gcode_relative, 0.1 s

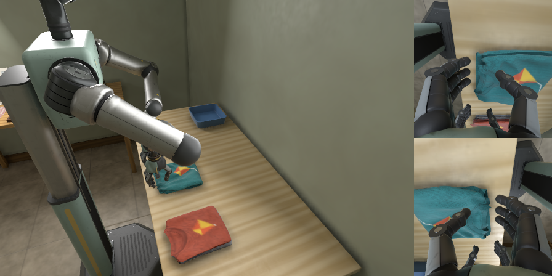R 282 -76 82, 4 7 -100, -100 0 -4, 47, tips 0 -33 145, 23 31 147, 0 31 147, -23 31 147. L 283 71 80, 5 -7 -100, 100 1 5, 47, tips 0 33 145, 23 -31 147, 0 -32 147, -23 -32 147. Base. Camera 211 -926 897, 28 77 -57, 94 -34 0

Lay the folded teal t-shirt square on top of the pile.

T1 G91 G1 X0.2 Y0.1 Z-7.2 A0.0 B0.0 C0.0 S48.9
T1 M100 (index) 0.0 1.1 0.0
T2 G91 G1 X-0.2 Y-0.8 Z-6.4 A0.0 B0.4 C0.1 S49.1
